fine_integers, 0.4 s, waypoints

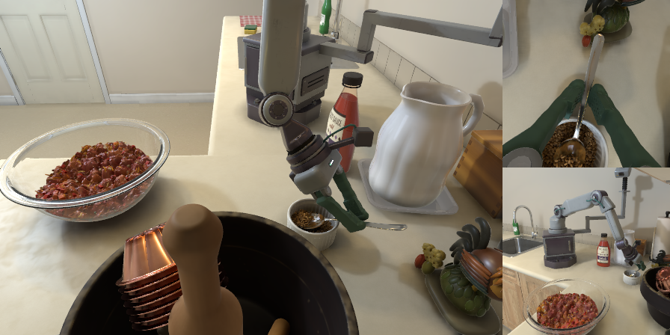R 351 415 69, -17 67 -72, 97 25 1, 7. Camera 732 530 432, -60 -54 -59, -67 74 1
35141,41517,6911,-15093,-19555,-6134,732

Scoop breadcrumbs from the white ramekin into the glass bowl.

34269,42126,6118,-15315,-21657,-4513,14
